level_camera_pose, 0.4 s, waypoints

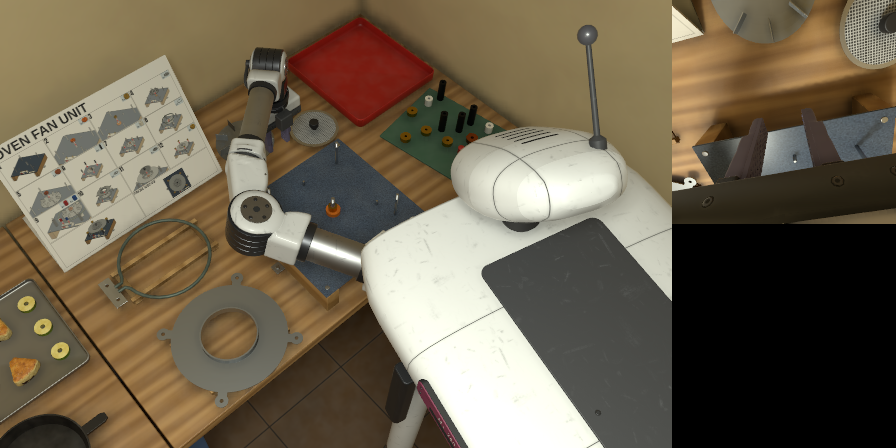R -128 1182 1028, 0 100 0, 74 0 67, 37. Base. Camera 1311, 0 83 56, 100 0 0
R468795507500600500574500567037 B500500500

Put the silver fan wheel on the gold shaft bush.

R447808532500600500574500567037
